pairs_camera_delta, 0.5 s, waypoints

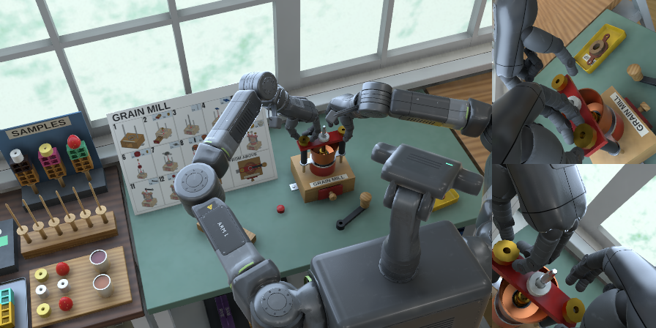R 246 -90 1606, 4 63 77, -41 -70 59, 48, tips 15 15 124, 24 78 126, 7 78 125, -10 40 65, -21 39 59. L 149 -71 1600, 7 62 78, -98 19 -6, 13, tips 9 -33 122, 24 -69 126, 6 -54 121, -10 -43 56, -22 -42 51. Base. Camera 1387, -7 -64 -77

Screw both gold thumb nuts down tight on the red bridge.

R: position x=-1 y=-14 z=-20 rotation rx=-0.3 ry=-1.2 rz=-1.9 grip=+3 thumb thumb_x=+0 thumb_y=-2 thumb_z=+0 index index_x=-1 index_y=+2 index_z=-1 middle middle_x=-1 middle_y=+2 middle_z=+1 ring ring_x=+0 ring_y=+0 ring_z=+0 little little_x=+0 little_y=+0 little_z=+1 | L: position x=-3 y=-22 z=-34 rotation rx=-0.7 ry=-2.9 rz=-3.1 grip=+33 thumb thumb_x=+6 thumb_y=+16 thumb_z=+2 index index_x=+0 index_y=-8 index_z=+0 middle middle_x=+0 middle_y=-25 middle_z=+4 ring ring_x=+0 ring_y=+2 ring_z=+8 little little_x=+0 little_y=+2 little_z=+6 | base forward=+0 left=+0 turn_left=+0.0
